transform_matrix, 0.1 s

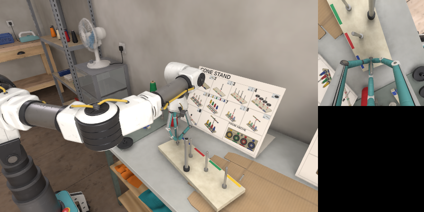R 568 -472 68, -1 0 -100, -46 89 1, 3, tips 0 -8 199, 7 4 199, -7 4 199. Base. Camera 73 -961 630, 55 67 -50, 75 -66 -6
matrix: -0.886 -0.463 -0.015 0.568 -0.463 0.886 0.004 -0.472 0.011 0.010 -1.000 0.068; gripper: 0.003; thumb: 0.000 -0.008 0.199; index: 0.007 0.004 0.199; middle: -0.007 0.004 0.199
base: 0.000 0.000 0.000

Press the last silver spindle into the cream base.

matrix: -0.886 -0.463 -0.014 0.568 -0.463 0.887 0.003 -0.472 0.011 0.009 -1.000 0.068; gripper: 0.000; thumb: 0.000 0.000 0.196; index: -0.004 -0.003 0.194; middle: 0.005 -0.004 0.194
